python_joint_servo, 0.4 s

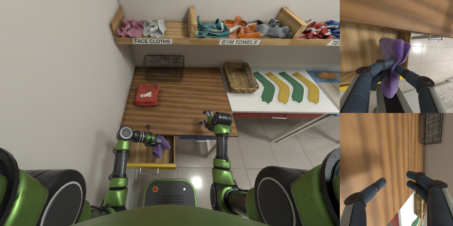R joints 8 -4 109 6 -95 -10, 560 -247 872, 78 9 -62, 62 -1 78, 43, tips 0 -31 146, 12 30 147, -12 30 147. L joints 1 -16 115 61 -93 92, 378 79 856, 10 -36 -93, -6 -93 35, 1, tips 0 4 142, 12 -13 146, -12 -15 143. Torso joints 647. Base. Head 0 57. Camera 102 0 1639, 54 0 -84, 0 -100 0
right.servo_j([0.132, -0.070, 1.908, 0.099, -1.651, -0.169])
right.gripper.move(0.043)
right.move_thumb(0.000, -0.031, 0.146)
right.move_index(0.012, 0.030, 0.147)
right.move_middle(-0.012, 0.030, 0.147)
left.servo_j([0.016, -0.273, 2.015, 1.068, -1.630, 1.605])
left.gripper.move(0.001)
left.move_thumb(0.000, 0.004, 0.142)
left.move_index(0.012, -0.013, 0.146)
left.move_middle(-0.012, -0.015, 0.143)
torso.move(0.647)
base.move(0.000, 0.000, 0.000)
head.move(0.000, 0.999)

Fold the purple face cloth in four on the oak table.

right.gripper.move(0.044)
right.move_middle(-0.012, 0.030, 0.146)
left.servo_j([0.055, -0.263, 1.831, 1.138, -1.598, 1.458])
left.gripper.move(0.000)
left.move_thumb(0.000, -0.019, 0.128)
left.move_index(0.012, 0.013, 0.134)
left.move_middle(-0.012, -0.002, 0.139)
head.move(0.000, 0.998)
